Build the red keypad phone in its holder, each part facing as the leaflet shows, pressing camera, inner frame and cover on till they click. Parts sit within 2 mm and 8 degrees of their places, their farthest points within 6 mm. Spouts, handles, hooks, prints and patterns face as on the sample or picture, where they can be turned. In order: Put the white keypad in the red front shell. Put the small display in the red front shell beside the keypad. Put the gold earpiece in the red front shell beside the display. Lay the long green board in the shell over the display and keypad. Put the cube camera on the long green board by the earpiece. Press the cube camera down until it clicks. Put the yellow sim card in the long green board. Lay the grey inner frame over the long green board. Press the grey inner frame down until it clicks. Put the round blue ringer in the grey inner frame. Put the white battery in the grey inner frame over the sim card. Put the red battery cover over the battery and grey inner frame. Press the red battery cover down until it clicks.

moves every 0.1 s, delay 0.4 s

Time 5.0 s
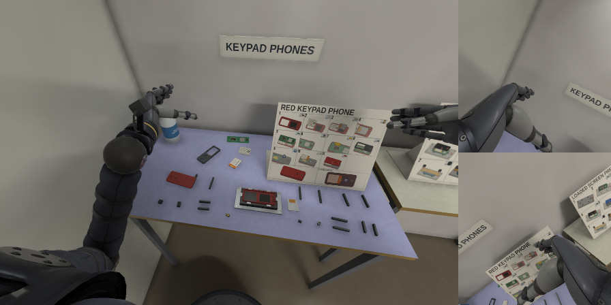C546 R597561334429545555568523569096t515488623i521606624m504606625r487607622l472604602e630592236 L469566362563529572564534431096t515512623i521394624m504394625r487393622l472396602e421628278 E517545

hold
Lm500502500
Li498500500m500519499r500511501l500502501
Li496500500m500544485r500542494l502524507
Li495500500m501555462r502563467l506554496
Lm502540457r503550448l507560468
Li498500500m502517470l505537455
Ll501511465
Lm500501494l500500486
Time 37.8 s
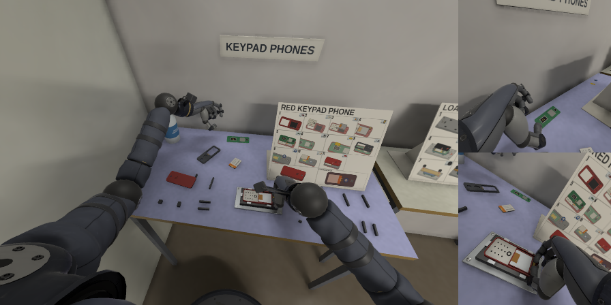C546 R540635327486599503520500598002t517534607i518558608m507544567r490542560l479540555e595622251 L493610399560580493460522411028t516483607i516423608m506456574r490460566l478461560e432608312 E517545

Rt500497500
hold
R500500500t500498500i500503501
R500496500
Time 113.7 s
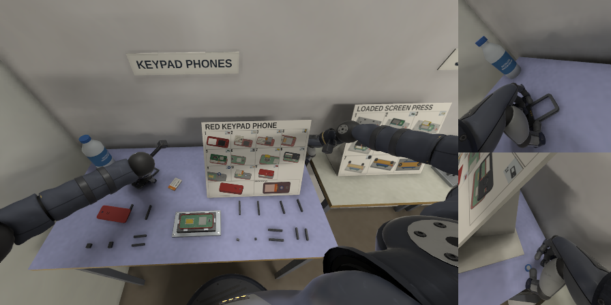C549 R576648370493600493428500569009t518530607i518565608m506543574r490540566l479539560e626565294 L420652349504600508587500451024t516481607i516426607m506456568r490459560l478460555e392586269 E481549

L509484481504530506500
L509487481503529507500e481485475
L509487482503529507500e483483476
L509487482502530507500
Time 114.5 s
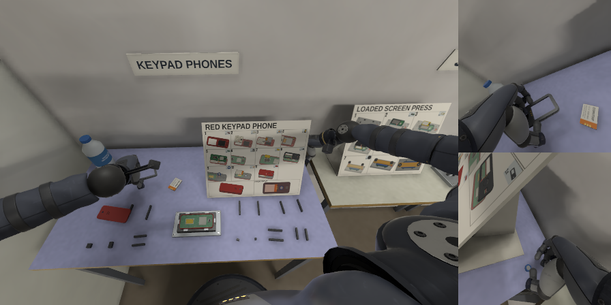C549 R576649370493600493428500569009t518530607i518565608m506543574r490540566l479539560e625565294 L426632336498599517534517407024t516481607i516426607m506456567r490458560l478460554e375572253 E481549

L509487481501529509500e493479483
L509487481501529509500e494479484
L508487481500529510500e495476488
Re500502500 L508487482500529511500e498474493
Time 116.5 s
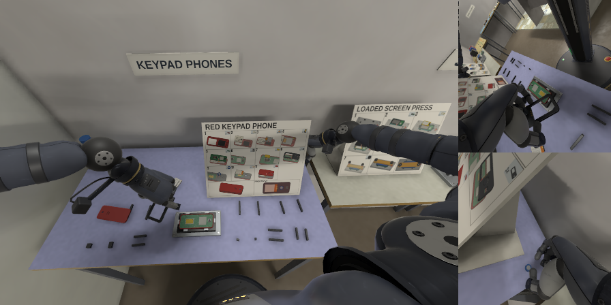C549 R576648370493600493428500569009t518530607i518565608m506543574r490540566l479539560e626565294 L454626308488598517408482536024t516481607i516426607m506456567r490458560l478460554e382545266 E481549

L519513496492530502500e537512527
L519513496493529502500e539513525
L519514496493528501500e539515521
L517514497493526500500e537514517
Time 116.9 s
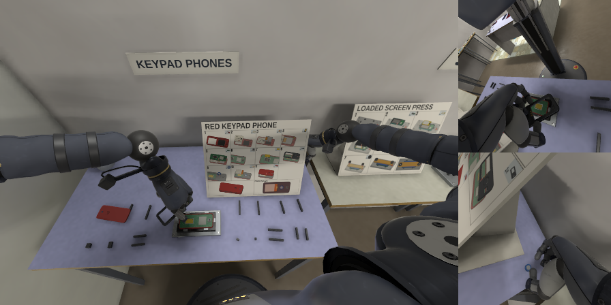C549 R576648370493600493428500569009t518530607i518565608m506543574r490540566l479539560e626565294 L463631306489599510434485573024t516481607i516426607m506456567r490458560l478460554e395550281 E481549

L514515497495521500500t500496498i501503500
L509515498497515500500
L504514498498508500500
L501510499
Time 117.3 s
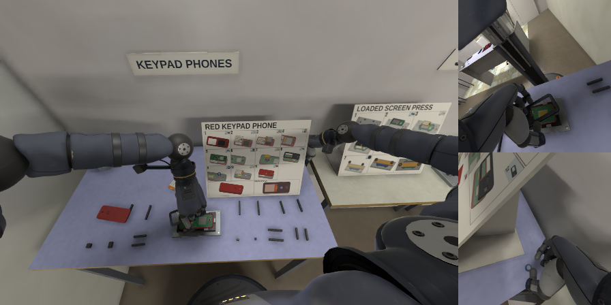C549 R576648370493600493428500569009t518530607i518565608m506543574r490540566l479539560e625565294 L471637304490599503472494596025t516481607i516426607m506456567r490458560l478460554e412556291 E481549

Li500505498m500500499r500500499
hold
Lt500495499i501507498m500499498r500499498l500499498
hold
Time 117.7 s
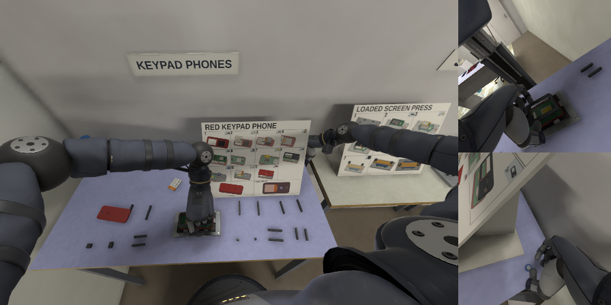C549 R576649370493600493428500569009t518530607i518565608m506543574r490540566l479539560e625565294 L476644303490600499496500600024t516479606i517425608m506456567r490458560l478460554e422562295 E481549

L500501501499501501500m500499498r500499498l500499498
L500504501497501503500
L501505501497500503500
L500504501498500503500
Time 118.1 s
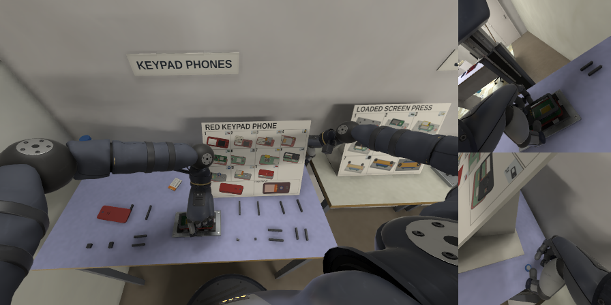C549 R576649370493600493428500569009t518530607i518565608m506543574r490540566l479539560e625565294 L476645303490600499496500600024t516480606i516425608m506456566r490458559l478459554e423563295 E481549

Lt501494499m500500499r499500499l500500499
L500501500499500501500i500505498
Lt500497499i500503499
Li500502499m500500501r500500501l501501501
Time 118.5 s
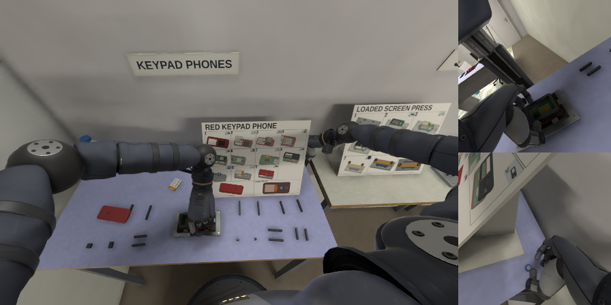C549 R576649370493600493428500569009t518530607i518565608m506543574r490540566l479539560e625565294 L476647303487599496496503600024t516480606i517426608m506455564r490457557l478458552e425565296 E481549

Lm500501502r500501502l501501502
Lm500501503r500501502
Ll501500502
hold
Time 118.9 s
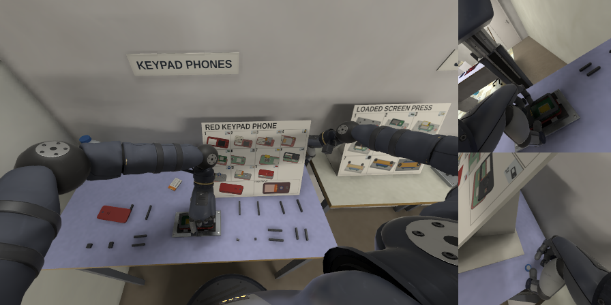C549 R576649370493600493428500569009t518530607i518565608m506543574r490540566l479539560e625565294 L476647304485599495497505600024t517480607i516426608m506455563r490457556l478458551e427565296 E481549

hold
L500502500501502498500
L500503500503503498500
L500503499
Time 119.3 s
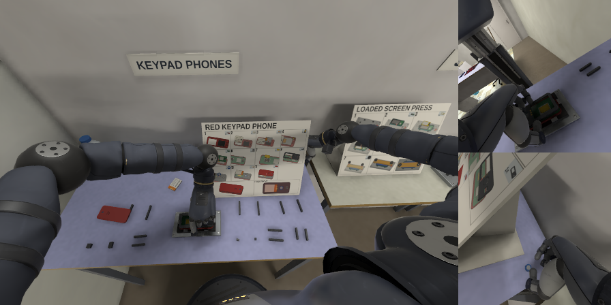C549 R576649370493600493428500569009t518530607i518565608m506543574r490540566l479539560e625565294 L476647304485599495497505600023t517479606i516426608m506456566r490458558l478459553e427565296 E481549

L500502500501500499500
hold
L499501501
L499501500500501500500
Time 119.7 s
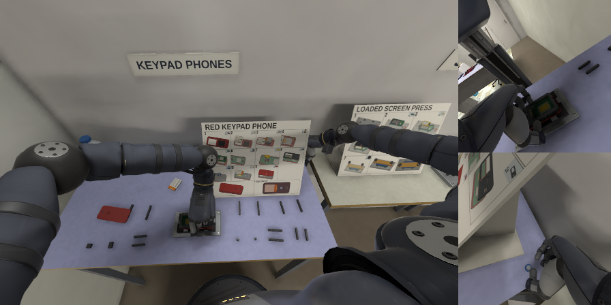C549 R576649370493600493428500569009t518530607i518565608m506543574r490540566l479539560e625565294 L476648304487599497499503600023t516479606i516426608m506456566r490458559l479459554e426565296 E481549

L499501499500502500500
L500501498500501500500
L500501499500499500500
hold
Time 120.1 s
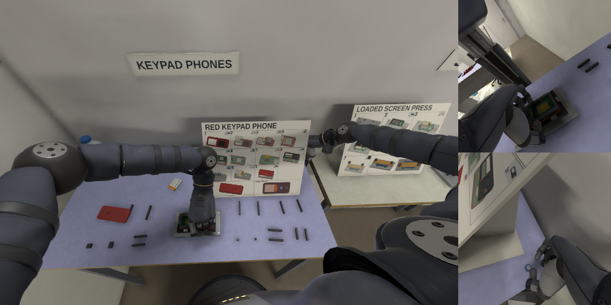C549 R576649370493600493428500569009t518530607i518565608m506543574r490540566l479539560e625565294 L476649304488599498499502600023t516479606i516426608m506456566r490458559l479459554e426566296 E481549

L500500500t499498500r500500501
Lt500499500i500501500r500500501
Lt500501500i500499500r500500499
Lt500502500i500498500r500500499
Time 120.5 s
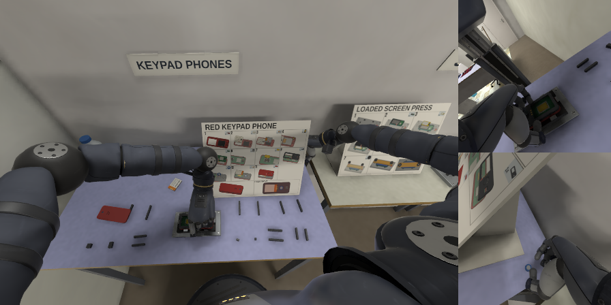C549 R576649370493600493428500569009t518530607i518565608m506543574r490540566l479539560e625565294 L476649304488599498500502600023t516479606i516426607m506456566r490458559l479459554e426566296 E481549

Lt498504501i499496500
Lt498504501i499496501
Lt500503501m500500502r500501502l500501501
Lt501502501m500500505r500500502l500502503
L500499500m500500506r500500502
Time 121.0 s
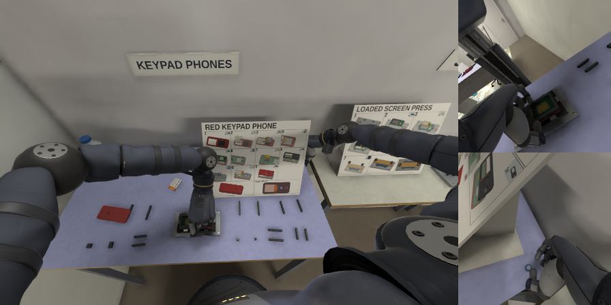C549 R576649370493600493428500569009t518530607i518565608m506543574r490540566l479539560e625565294 L476649304488599498499502600026t516481606i516424607m506456566r490458559l479459554e426566296 E481549

L500495500m500500505r500500502l501501503e500494501
L500490500r500500502e499492501
L500486500r500500502e499490501
L500486500m500500501r500500502l500500502
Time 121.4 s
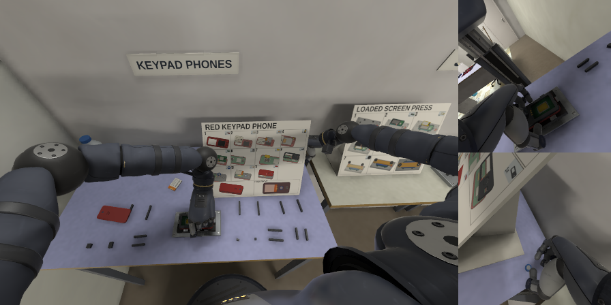C549 R576649370493600493428500569009t518530607i518565608m506543574r490540566l479539560e625565294 L476649304488599498499502600031t516485607i516421608m506456570r490459561l478461556e426566296 E481549

L500491500r500500502
Lr500500502
hold
Lr500501501
